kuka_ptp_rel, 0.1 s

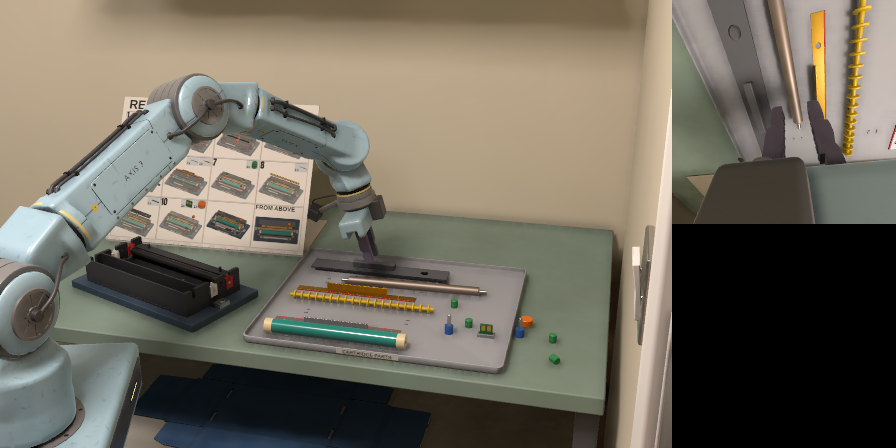R joints -58 62 -22 61 -10 61 44, 560 481 850, 26 -8 -96, -28 -96 0, 24. Torso joints 491. Base. Camera 447 -1078 1529, 3 93 -37, 100 -4 -2

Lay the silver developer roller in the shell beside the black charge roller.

PTP_REL {A1 1.01, A2 0.96, A3 0.19, A4 -1.61, A5 -0.08, A6 0.56, A7 -0.74}
